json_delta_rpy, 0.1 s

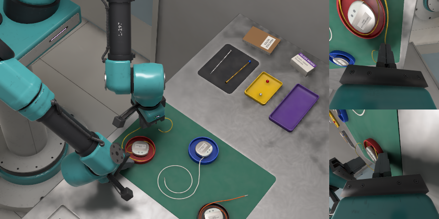R 640 -125 819, 13 73 -67, -11 -66 -74, 0. L 618 -6 851, -1 1 -100, -93 37 1, 0. Camera 1120 -708 2121, -31 49 -81, 80 60 5

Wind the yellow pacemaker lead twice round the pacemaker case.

{"left": {"position": {"x": -0.2, "y": 7.0, "z": -9.6}, "rotation": {"roll": 0.1, "pitch": 0.3, "yaw": 2.2}}}
